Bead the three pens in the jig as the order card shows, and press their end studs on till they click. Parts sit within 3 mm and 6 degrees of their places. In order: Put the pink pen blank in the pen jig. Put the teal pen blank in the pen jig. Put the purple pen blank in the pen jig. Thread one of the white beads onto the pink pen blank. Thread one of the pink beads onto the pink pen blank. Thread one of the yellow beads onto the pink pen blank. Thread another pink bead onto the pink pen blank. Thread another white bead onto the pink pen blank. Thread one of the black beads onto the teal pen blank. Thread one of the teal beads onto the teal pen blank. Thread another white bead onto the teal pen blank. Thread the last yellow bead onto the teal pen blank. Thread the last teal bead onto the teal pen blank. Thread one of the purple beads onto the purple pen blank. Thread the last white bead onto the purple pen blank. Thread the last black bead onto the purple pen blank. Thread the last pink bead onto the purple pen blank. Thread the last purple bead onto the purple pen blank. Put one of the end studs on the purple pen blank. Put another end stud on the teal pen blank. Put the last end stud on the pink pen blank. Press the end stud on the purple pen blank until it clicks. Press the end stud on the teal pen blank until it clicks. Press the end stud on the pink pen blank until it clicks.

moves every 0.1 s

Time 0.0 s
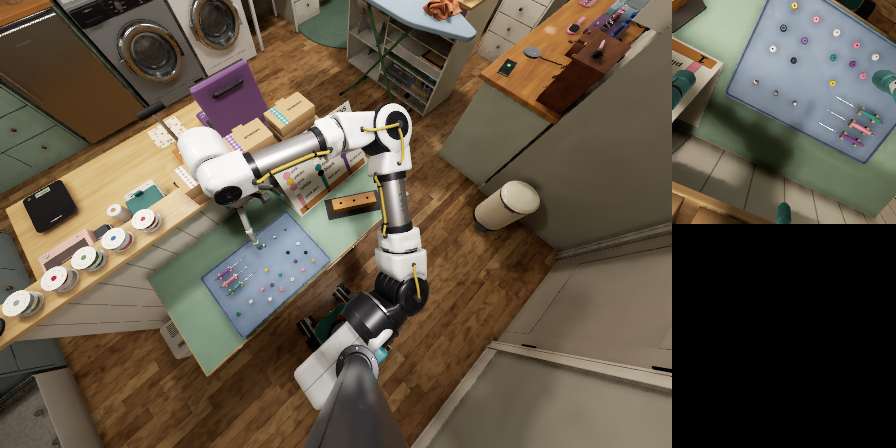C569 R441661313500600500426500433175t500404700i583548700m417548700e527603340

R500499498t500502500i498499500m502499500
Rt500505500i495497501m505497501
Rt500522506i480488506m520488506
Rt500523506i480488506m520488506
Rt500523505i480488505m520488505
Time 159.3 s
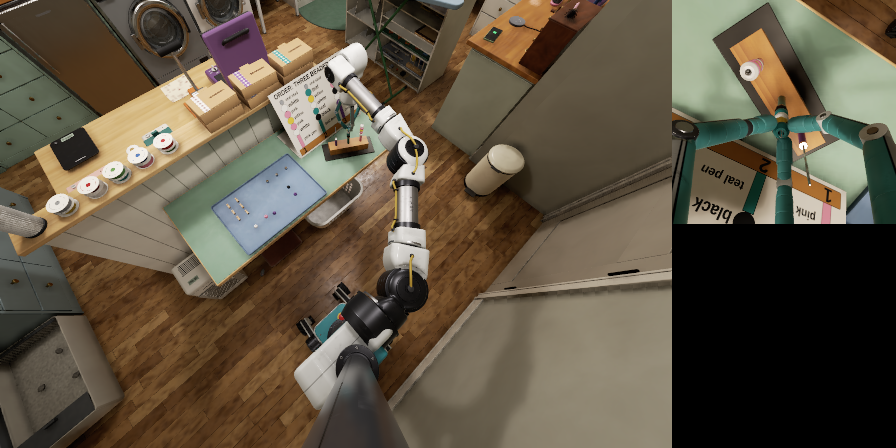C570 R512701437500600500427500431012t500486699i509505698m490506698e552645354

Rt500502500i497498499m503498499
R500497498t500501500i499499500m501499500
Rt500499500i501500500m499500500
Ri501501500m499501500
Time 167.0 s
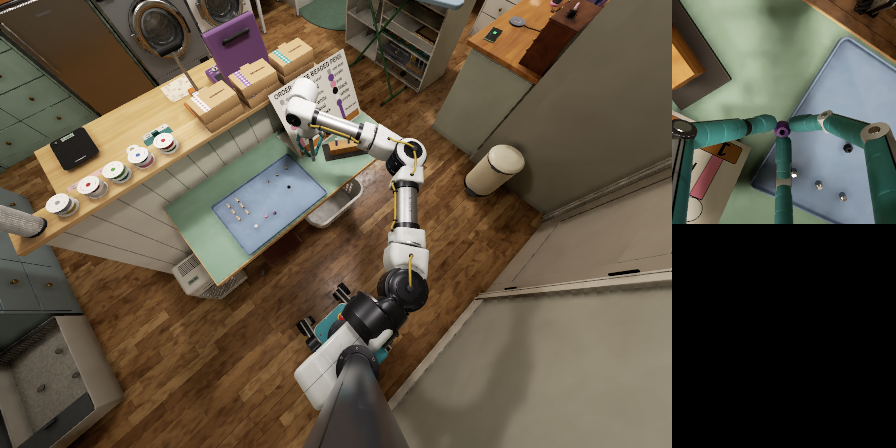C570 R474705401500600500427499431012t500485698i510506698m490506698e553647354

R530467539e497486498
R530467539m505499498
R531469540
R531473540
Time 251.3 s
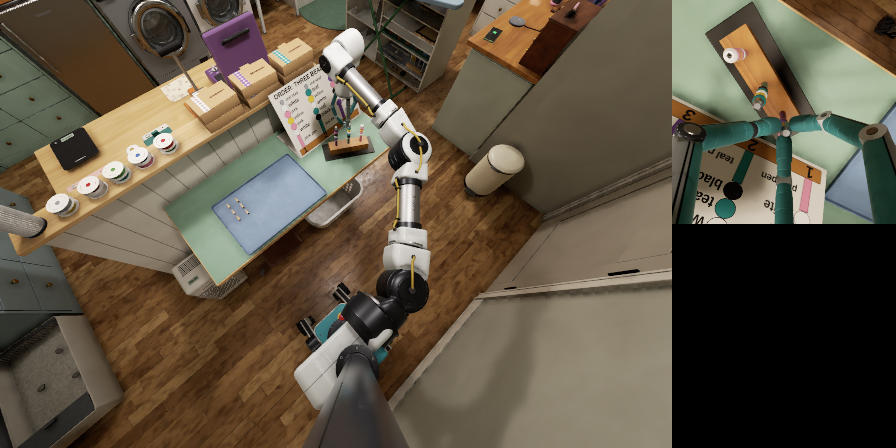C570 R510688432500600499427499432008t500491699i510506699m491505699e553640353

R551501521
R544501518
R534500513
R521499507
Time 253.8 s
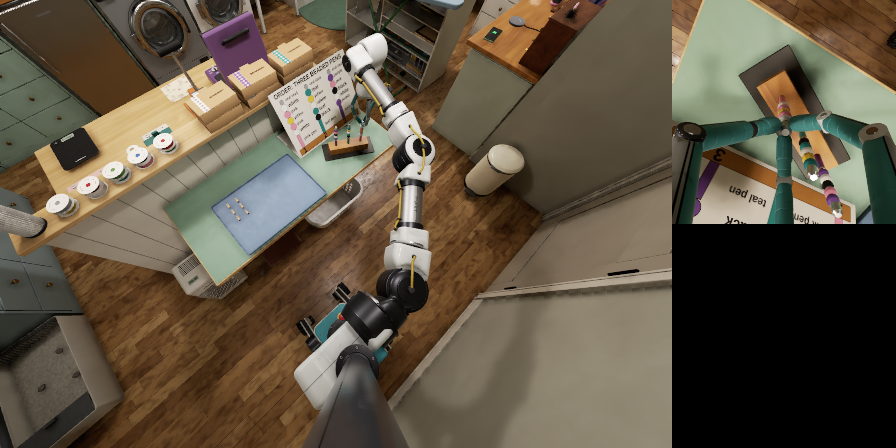C570 R527696440500600500427500432008t500490699i510506699m491505699e556642353

hold
R500500497t500509497i487494495m511494496
R500502497t500512496i483492493m515492494
R500504497i483491493
R500503497i483490493m516492494
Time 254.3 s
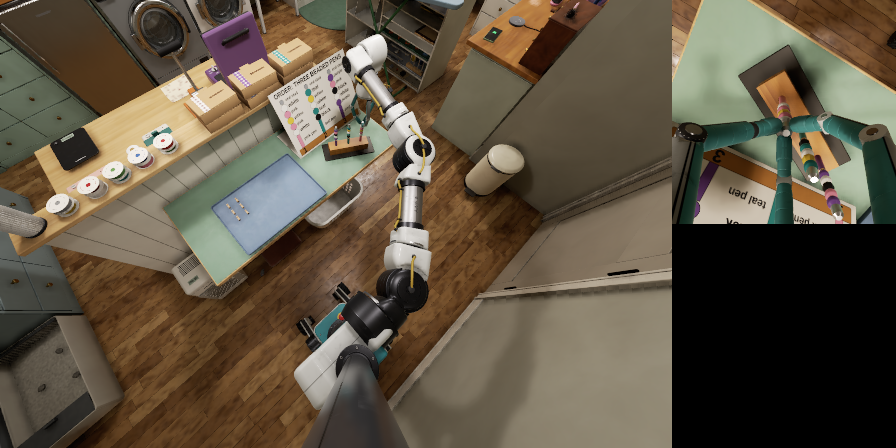C570 R527697440500600500427500432007t500492699i509507699m491505699e557643353

hold
hold
R499498498
R499495497
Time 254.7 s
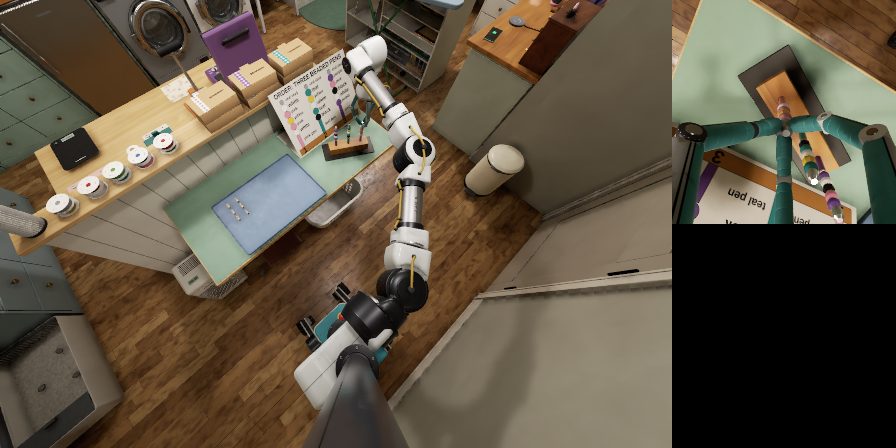C570 R527698440500600500427500432007t500492699i509507699m492505699e557643353

hold
hold
R501499497
R500500498
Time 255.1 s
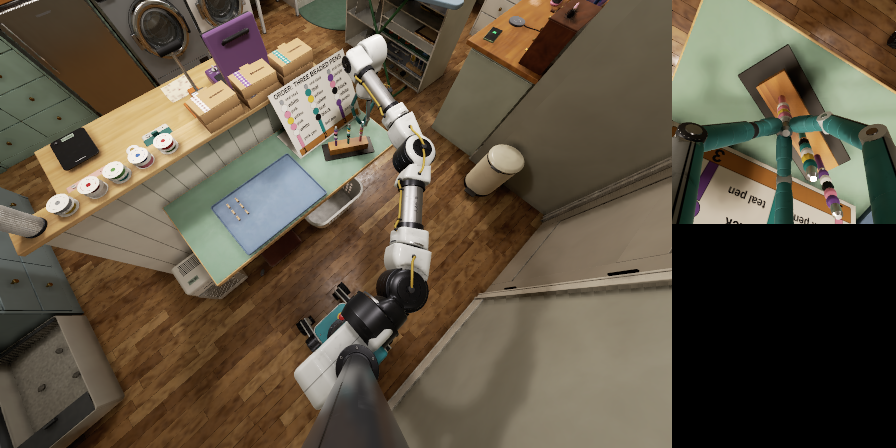C570 R527697440500600500427500432007t500492699i509507699m492505699e557643353

R501500499
R502499500
R503499500
hold
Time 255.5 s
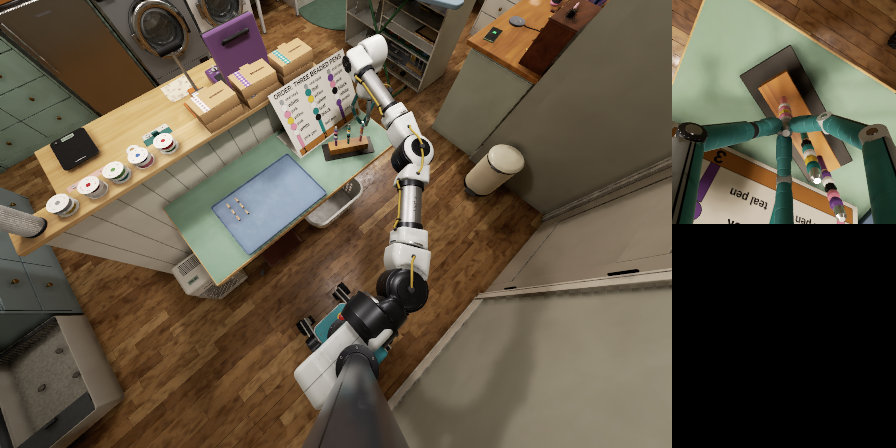C570 R528698441500600500427500432007t500492699i509507699m492505699e555643353

R501498498i484489493m516494494
hold
hold
hold
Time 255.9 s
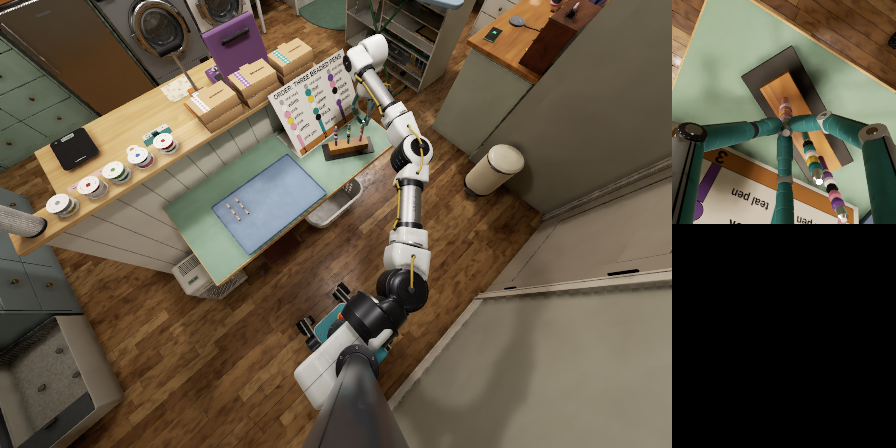C570 R528697441500600500427500432007t500492699i510506699m492505699e555643353

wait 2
R500499496
hold
R500499496
R499498496
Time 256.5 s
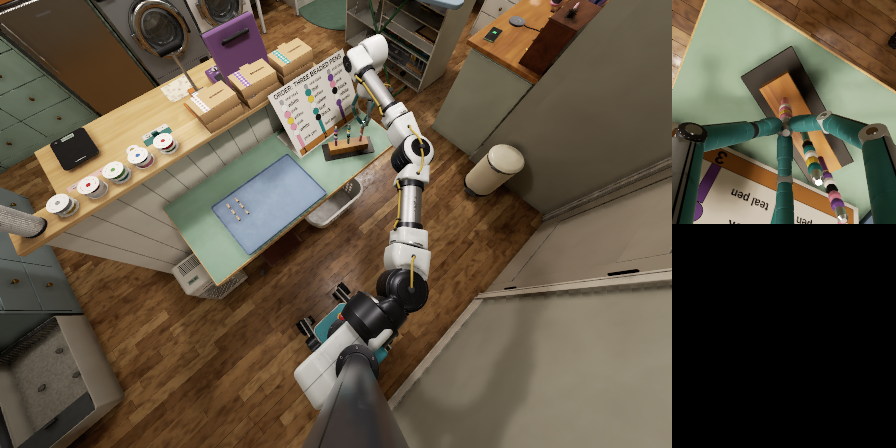C570 R528698441500600500427500432007t500492699i510506699m493505699e555643353

hold
hold
hold
R499500496
R498501495
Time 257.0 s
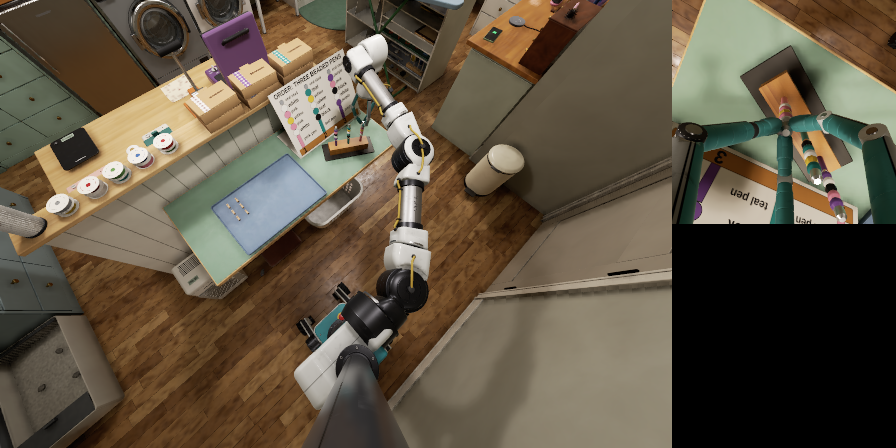C570 R528698441500600500427500432007t500492699i510506699m493505699e556643353

R498502494
R498501494
hold
hold
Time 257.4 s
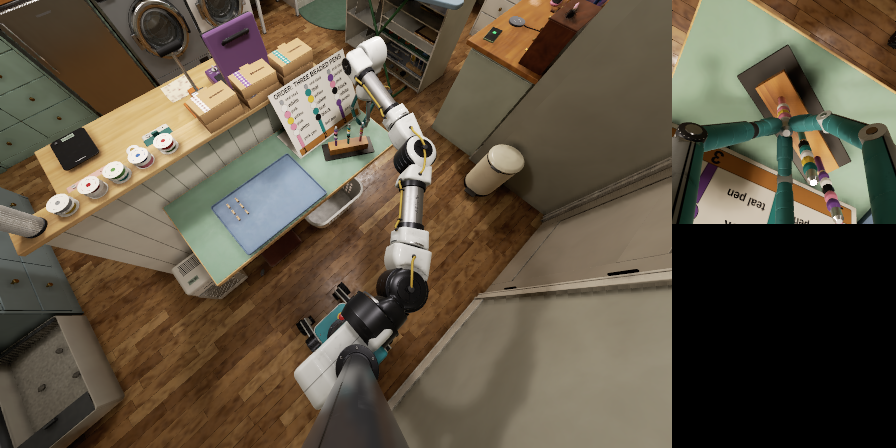C570 R527698440500600500427500432006t500492699i510506699m493505699e558644353

R499497497
R499494497t501511496i482490492m514493494
hold
Rt501511496i483491493
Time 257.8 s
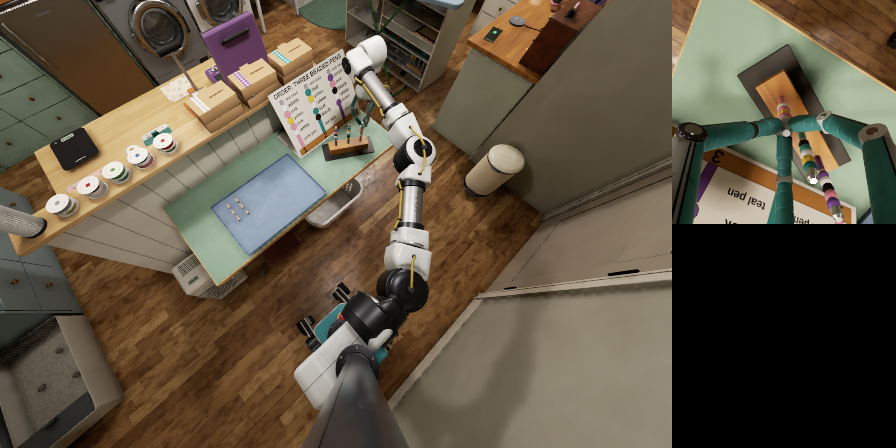C570 R527698439500600500427500432006t500492699i510506699m492505699e557643353

R500497496
R500499497
R502500498
R503499500
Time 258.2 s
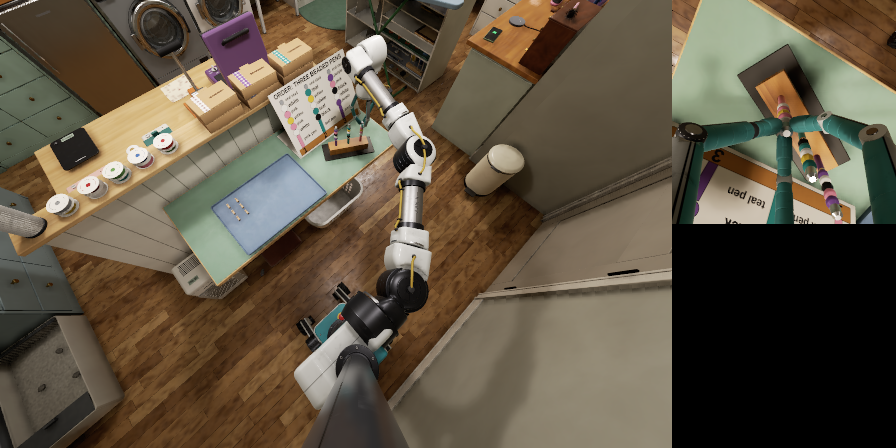C570 R527697440500600500427500432006t500492699i510507699m492505699e557643353

hold
R501499500
hold
hold
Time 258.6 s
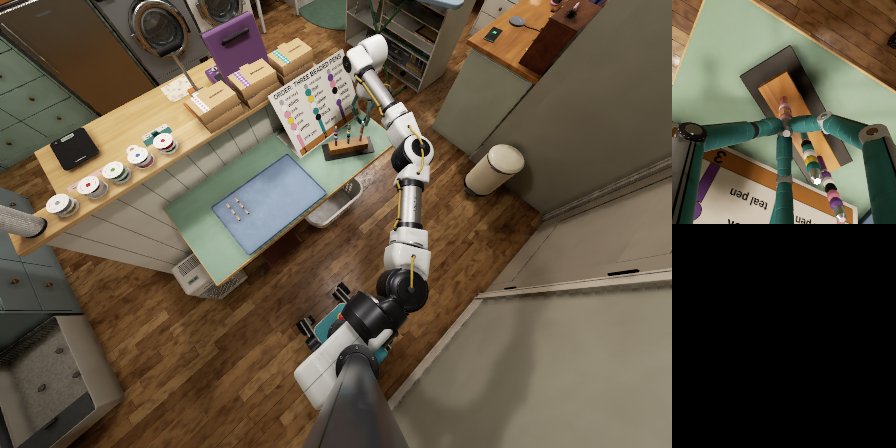C570 R528698441500600500427500432006t500492699i510507699m492505699e556643353

hold
hold
R501498498
hold
hold
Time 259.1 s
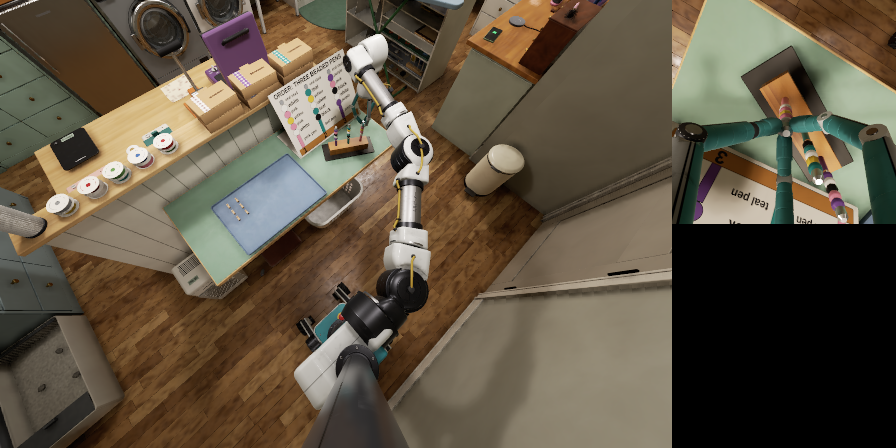C570 R528698441500600500427500432006t500492699i510507699m492505699e555643353

Rt501510497i484489493
hold
hold
hold
R500498497t500505498i491495496m507497497
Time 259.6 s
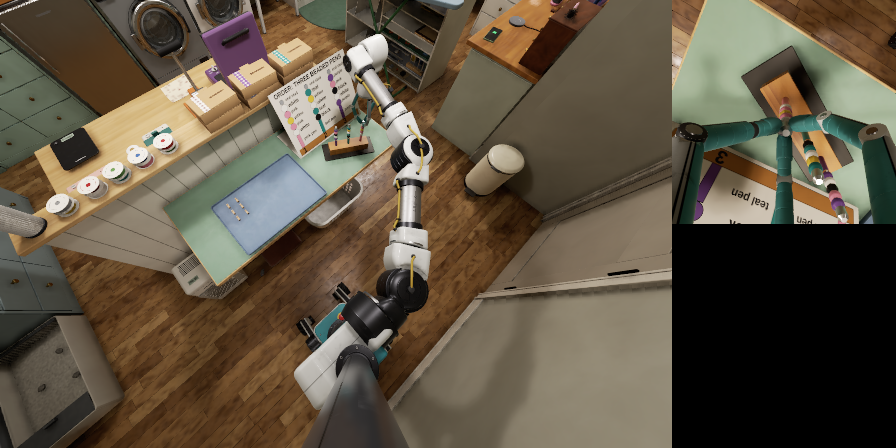C570 R528698441500600500427500432007t500491699i510506699m492505699e555643353

Rt500500499i499500500m500500501
Rt500499500i501500500m499500500
R500498497t500498500i501501500m499501500
Rt500498500i502501499m499501499
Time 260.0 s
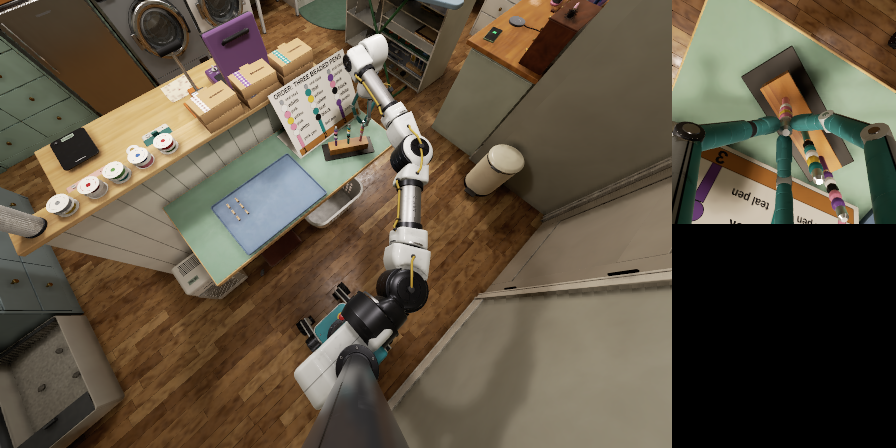C570 R528697441500600500427500432011t500489699i512507700m490506699e555643353

Rt500498500i502501500m498501500
Rt500491500i507504500m493504500
R500497497t500486500i511506500m488507500
R500489496t500485500i512507500m487507500
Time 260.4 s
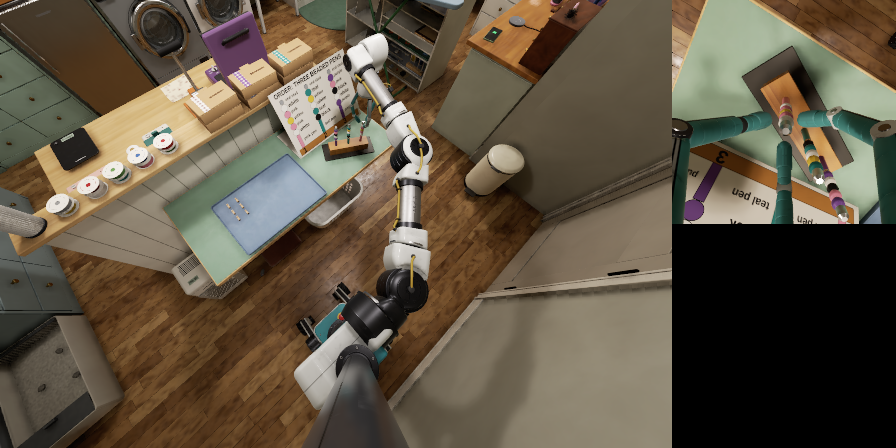C570 R528697441500600500427500432032t500477699i520512699m482511699e555643353

R498480496i507504500m491505500
R492469495499500497500
R486465493498499494500i501500500m498501500
R483471492497499493500e429471495
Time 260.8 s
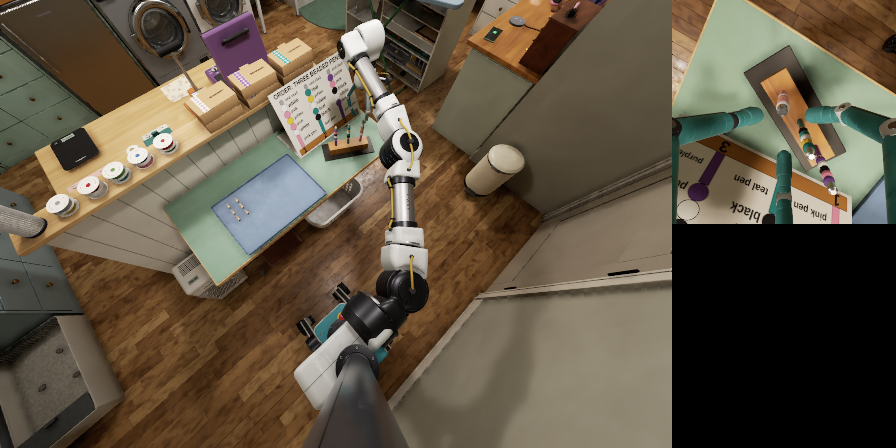C570 R525687440504600498427502431045t500471699i525515699m475515699e545637353

R489482492499500495500e446478496
Re469488497
R501491494
hold
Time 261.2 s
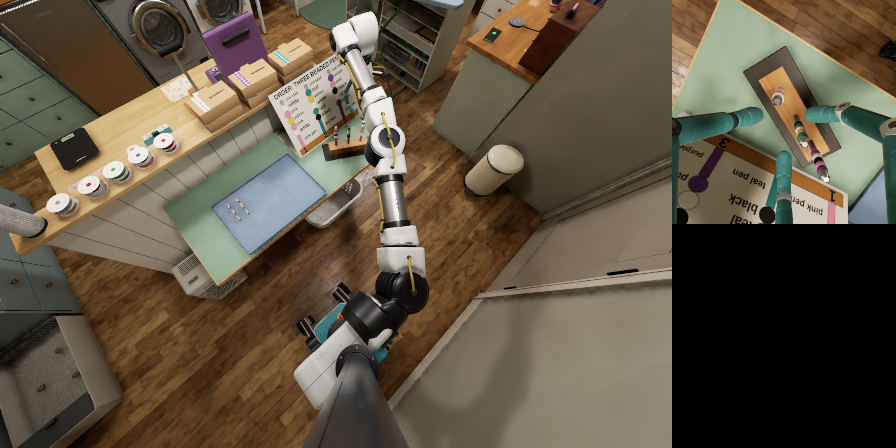C569 R524683441507600498427503431046t500471699i525515699m475515699e533631352

R502502495500500499500
hold
hold
R492500491501500501500t500502500i498499500m501499500
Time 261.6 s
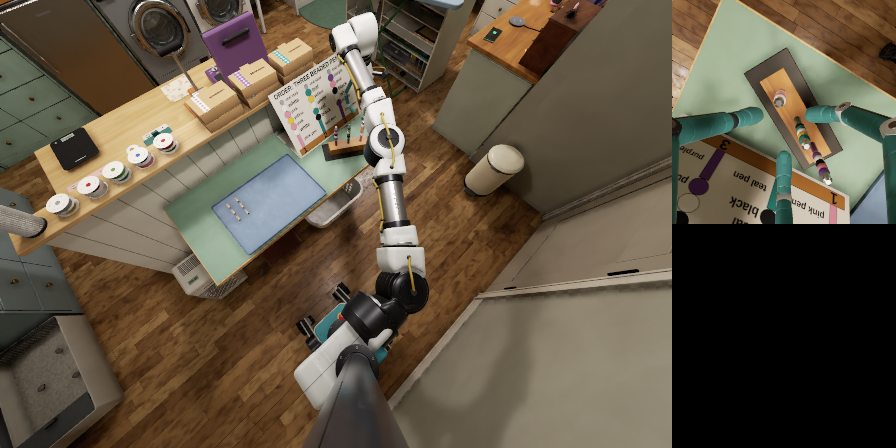C570 R524684441508600497427504431046t500471699i525515699m475515699e533631352

R482503489t500504500i496498500m504498500
R471505485501500503500t500504500
R460507483502500504500t500504500i496498500m504498500
R454508482502500505500t500503499i495497499m504497499
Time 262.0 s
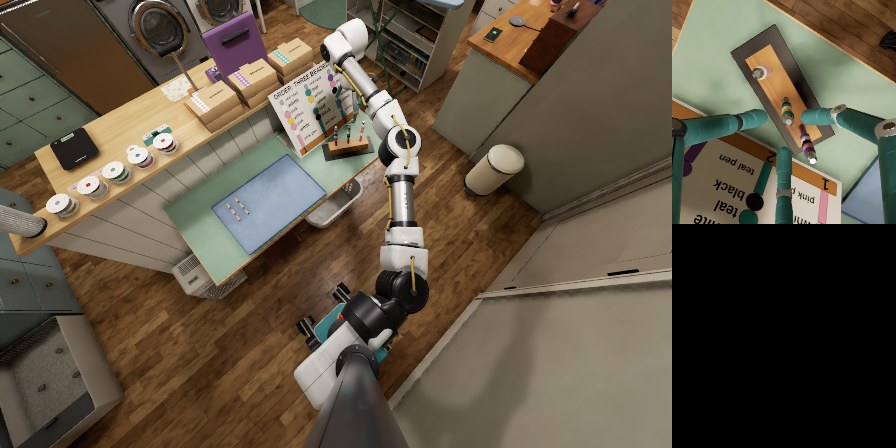C570 R512686436505600499427503432035t500476699i521512699m479512699e544633353

R455507482501500505500t500501500i499499500m501499500e501506501
R462505486501500504500t500502499i497498499m503498499e494503501
R472503489t500499501i501501501m499501501e491501501
R485501493
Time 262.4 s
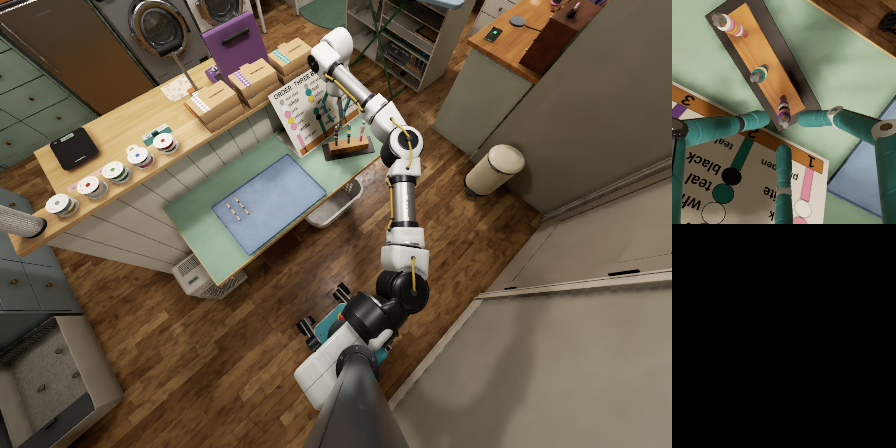C570 R500688432501600501427501432032t500477699i519511699m480511699e546634352

Ri502501501
R499499497500500501500
hold
hold
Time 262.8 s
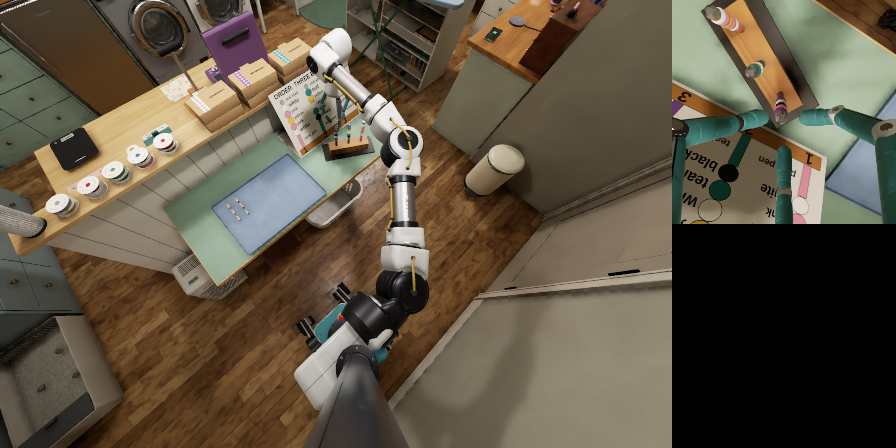C570 R499688432500600501427501432034t500476700i520512700m480512700e545634353

R501505499t500503500i497498500m503498500
R501512500499499501500t500505500i495497500m505497500
R501517501t500505500
R500516500t500505500i496498500m504497500
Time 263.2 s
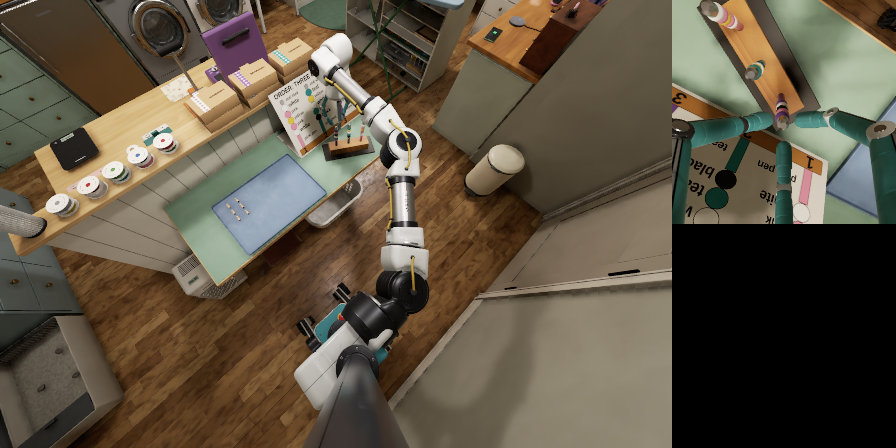C570 R499693433499600499428499431024t500481700i515509700m484509700e545636353

R499513499t500504499i495497498m505497498
R500508498t500502500i498499500m502499500
R500504498
Ri501501501
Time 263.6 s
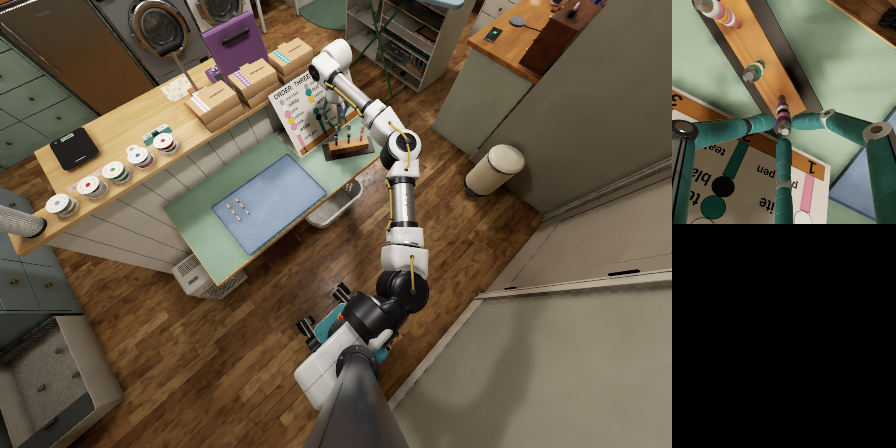C570 R499697433499600500428499431018t500484700i513508700m487508699e546638353

R500499497
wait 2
Rt500503500i498498500m503499500
Rt500505500i496497500m504497500
Rt500505500i496497500m504497500
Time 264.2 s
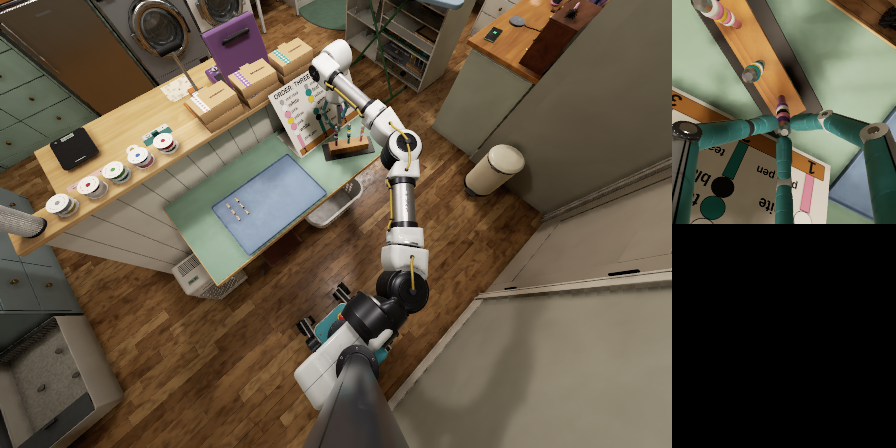C570 R499697433499600500428499431012t500488700i511506700m489506700e546638353

Rt500505500i495497500m504497500
Rt500501500i499500500m501500500
Rt500505498i494497497m506497497
Rt500506497i492495496m508496496
Ri491495497m509495497
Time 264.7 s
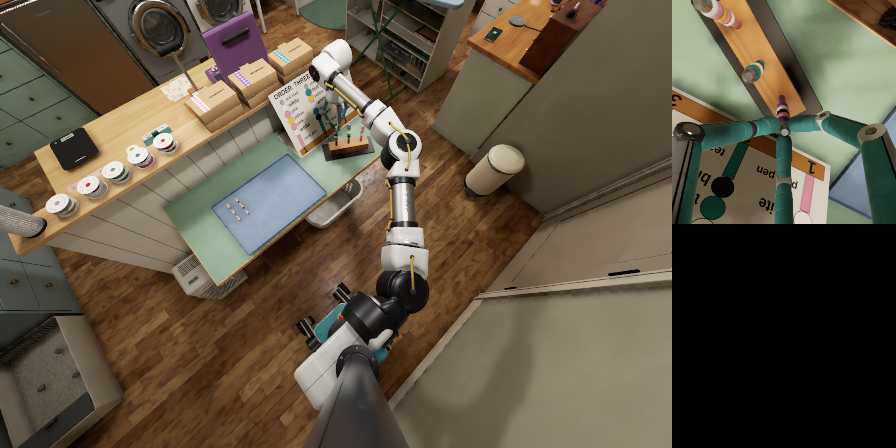C570 R499697433499600500428499431008t500490699i509505699m491505699e546638353

Ri492495497
hold
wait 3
R500498498
hold
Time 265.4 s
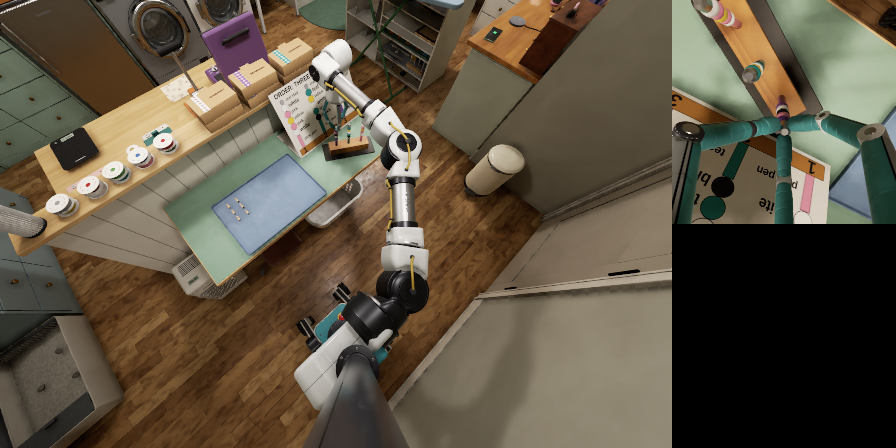C570 R499697433499600500428499431008t500490699i509505700m491505700e546638353

R500498498
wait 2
R500498498
R500498499
R500498500
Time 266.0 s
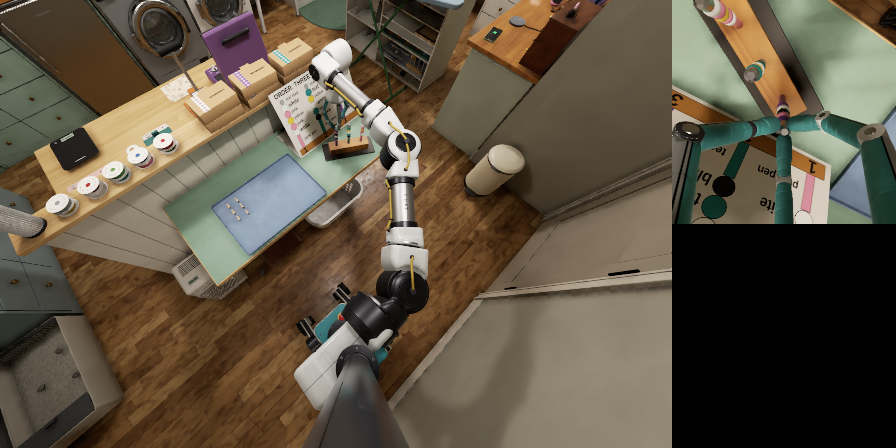C570 R499697433499600500428499431008t500490699i509505700m491505700e545638353

hold
R500499499
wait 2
R500498498
hold
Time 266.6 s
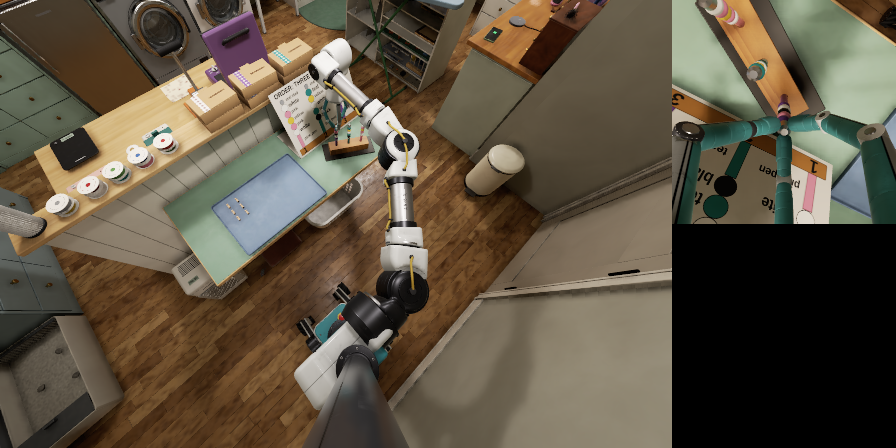C570 R499697434499600500428499431008t500490699i509505699m491505700e544638353

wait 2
Rt500503500i496498499m504498499
Rt500501500i500500501m500500501
Rt500499500i501500500m499500500
Rt500498499i501501499m499501499
Rt500497499i502501499m498501499
Rt500497500i502501500m498502500
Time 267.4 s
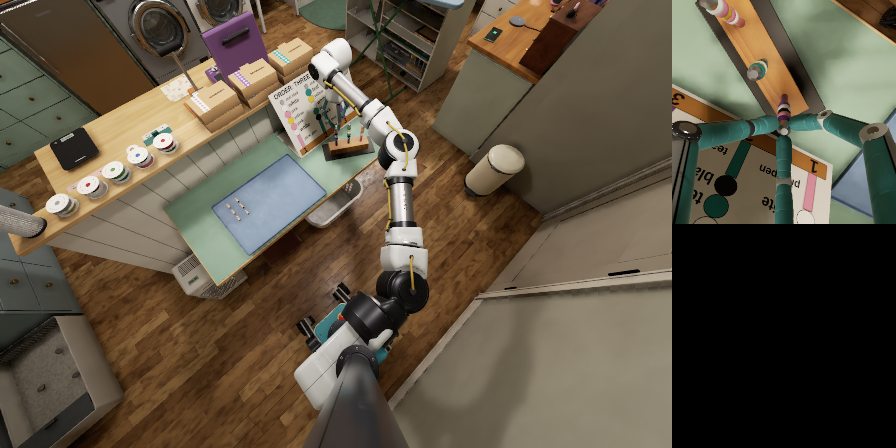C570 R499697434499600500428499431013t500487699i511506699m489506700e544638353

Rt500493500i507504500m493504500
Rt500494501
hold
Ri501501500
